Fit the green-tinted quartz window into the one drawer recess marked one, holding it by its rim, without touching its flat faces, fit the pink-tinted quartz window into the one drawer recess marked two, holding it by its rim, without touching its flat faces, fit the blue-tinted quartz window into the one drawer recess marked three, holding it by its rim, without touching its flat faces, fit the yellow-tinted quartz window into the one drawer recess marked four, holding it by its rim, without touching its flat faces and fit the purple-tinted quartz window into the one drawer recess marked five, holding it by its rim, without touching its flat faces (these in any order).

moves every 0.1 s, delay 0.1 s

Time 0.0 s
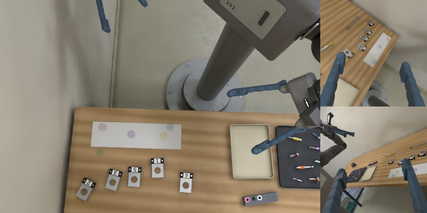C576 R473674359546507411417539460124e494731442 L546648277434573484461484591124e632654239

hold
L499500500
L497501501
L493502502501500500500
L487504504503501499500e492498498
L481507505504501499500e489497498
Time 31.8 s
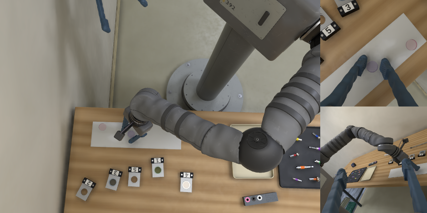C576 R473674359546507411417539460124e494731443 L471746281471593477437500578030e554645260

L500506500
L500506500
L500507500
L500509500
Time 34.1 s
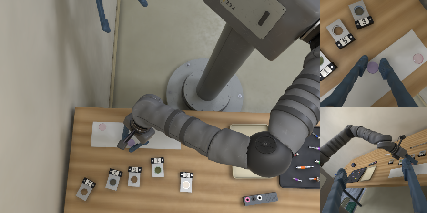C576 R473674359546507411417539460124e494731442 L472741267470590468428501570025e559642256

L508498435491483508500
L507502441492485507500
L506505451493488505500
L504507464495492503500
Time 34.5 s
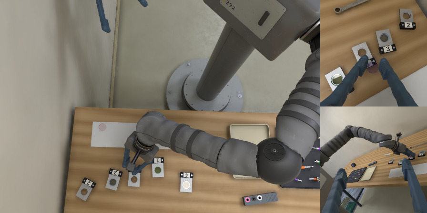C576 R473674359546507411417539460124e494731443 L474740247469584454417500556025e562643254

L503508476
L501506487
hold
L500501498
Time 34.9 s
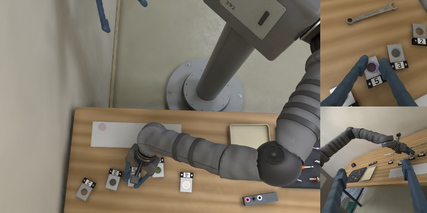C576 R473674359546507411417539460124e494731443 L475743239470581450414500551025e563645253

hold
hold
hold
L500502501
L501505501
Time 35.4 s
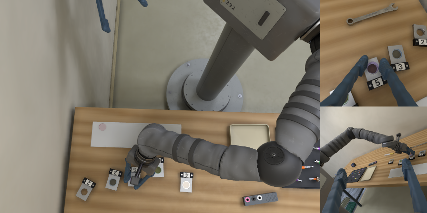C576 R473674359546507411417539460124e494731443 L475743238470581450414500551025e563645253

L501506501
L500505500
L500504500
hold
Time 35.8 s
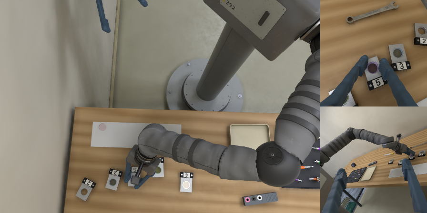C576 R473674359546507411417539460124e494731443 L475745239470581450414500551025e563647253

L501502501
L501501502
hold
L501500502
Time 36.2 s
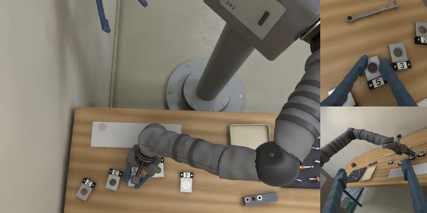C576 R473674359546507411417539460124e494731443 L476745239470581450414500551025e563647253

hold
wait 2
L500500500500500500510
L500500500500500500505
hold
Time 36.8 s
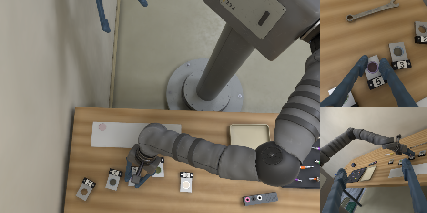C576 R473674359546507411417539460124e494731443 L476745239470581450414500551025e563647253

hold
L500499500
L500496500
L499492501500501500500
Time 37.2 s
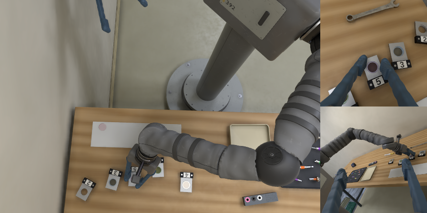C576 R473674359546507411417539460124e494731443 L476745239470581450414500551031e563647253

L495489507500503500500
L490489516501505499500
L481490528502509498500e489491509
L473491538503513498500e483493512
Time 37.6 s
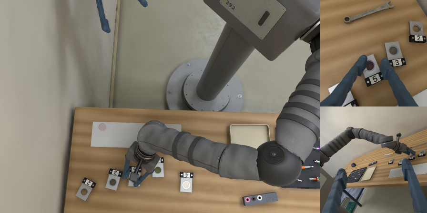C576 R473674359546507411417539460124e494731443 L473741244469582452417500555031e562644254

L466494547503517497500
L462497554503520496500
L460500557503522496500
L459501559504522496500
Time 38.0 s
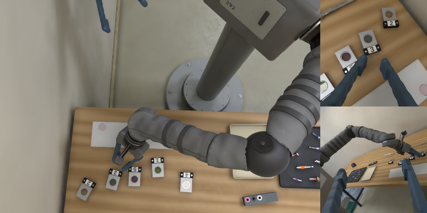C576 R473674359546507411417539460124e494731442 L460740262463585464432502574031e554644260

L459503559504522496500
L459505559504522497500
L464508552504520497500
L470509544503516498500
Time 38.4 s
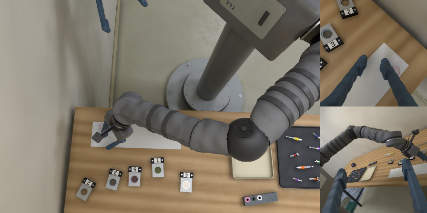C576 R473674359546507411417539460124e494731443 L448741279460588475450501586031e545648268

L479510531502511499500
L485510522
L492507512501503500500
hold
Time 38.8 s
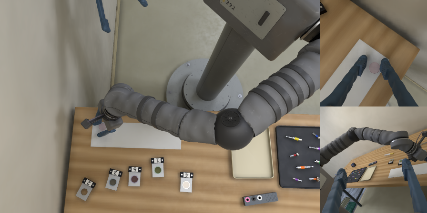C576 R473674359546507411417539460124e494731443 L442745288459589481458500591031e541652274

hold
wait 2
L501501499500500500496
L502502499
L502504499
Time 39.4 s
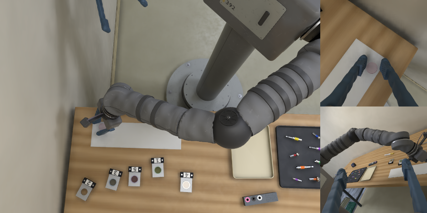C576 R473674359546507411417539460124e494731443 L442745288459589481459500591031e541653274

L501505499
L501505500
L500505500
L500505500
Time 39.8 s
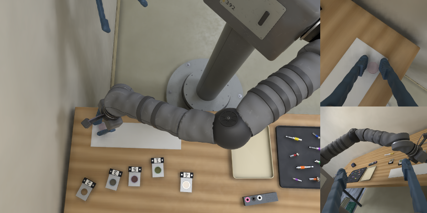C576 R473674359546507411417539460124e494731443 L443747288459589481459500591027e541654274

L500506500
L500507500e498501503
L500509500
L500510500
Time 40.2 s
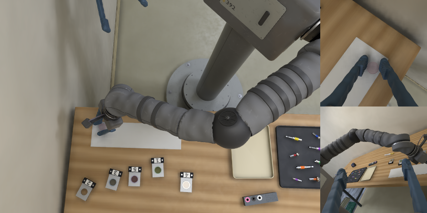C576 R474674359546507411417539460124e494731442 L443747288458589481459500591027e541654274

hold
hold
L500510500500500500496
hold
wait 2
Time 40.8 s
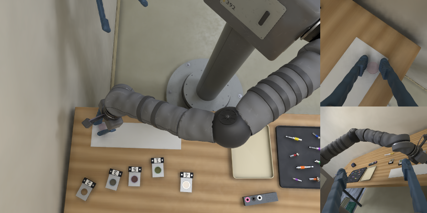C576 R474674359546507411417539460124e494731443 L443747288458589481459500591026e541653274

L500508500
L500501500
L500493499
L499488494500499500500
L497484486499499501500
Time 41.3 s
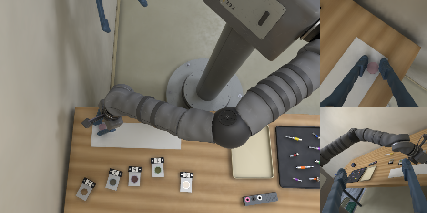C576 R473674359546507411417539460124e494731443 L442745287458589481458500591025e541652274

L495485475498497503500
L492487464497496505500
L490489453496495507500
L488491445495495508500
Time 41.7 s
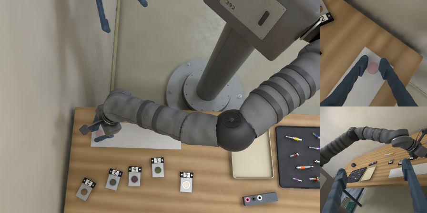C576 R473674359546507411417539460124e494731443 L440741277455586477455500589025e543651271

L488493440495494509500
L487494439495494509500
L487496438495494509500
L487498438494494509500
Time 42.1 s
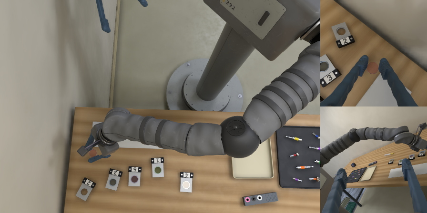C576 R473674359546507411417539460124e494731443 L435739255448580469449500586025e546654268

L487500438494494509500
L487501439494494509500
L489504445495495508500
L491506454496496506500
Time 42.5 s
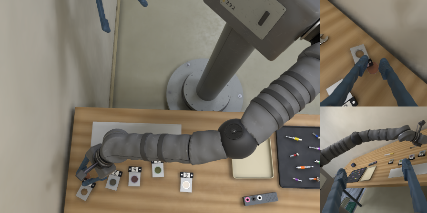C576 R473674359546507411417539460124e494731443 L432740238444573461444500583025e546661269

L493507467
L495507478
L497505487
hold
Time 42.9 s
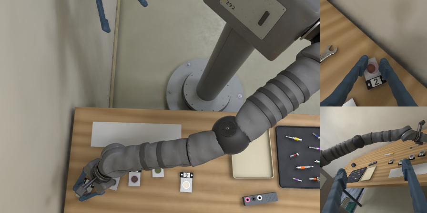C576 R473674359546507411417539460124e494731443 L430742228443571459442500581025e544667272

L499501498500500501500
hold
hold
hold
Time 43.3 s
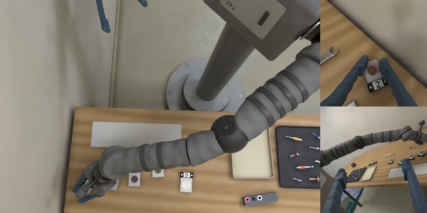C576 R473674359546507411417539460124e494731443 L430742228442571459442500581025e544668272

L501503501
L501505502
L501506502
L500505501
L500504500
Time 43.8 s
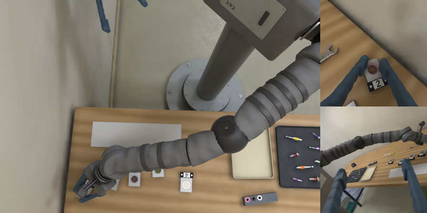C576 R473674359546507411417539460124e494731443 L430743228442571459442500581025e544668272

hold
L501501501
hold
L502500501
